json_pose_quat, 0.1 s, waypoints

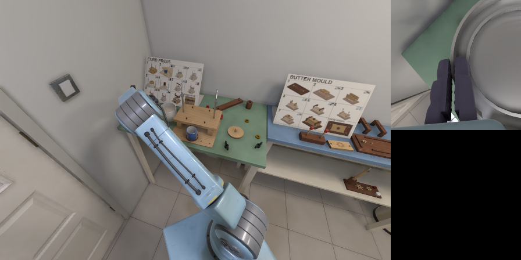R 801 190 129, 72 17 -68, 25 -97 2, 4. Base. Head -23 46. Camera 15 153 676, 64 -27 -72, -39 -92 0
{"arm": {"position": [0.801, 0.190, 0.129], "rotation": [0.041, -0.908, -0.118, -0.400], "gripper": 0.004}, "base": [0.000, 0.000, 0.000], "head": [-0.402, 0.801]}

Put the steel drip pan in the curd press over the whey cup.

{"arm": {"position": [0.759, 0.174, 0.156], "rotation": [0.032, -0.910, -0.108, -0.399], "gripper": 0.000}}
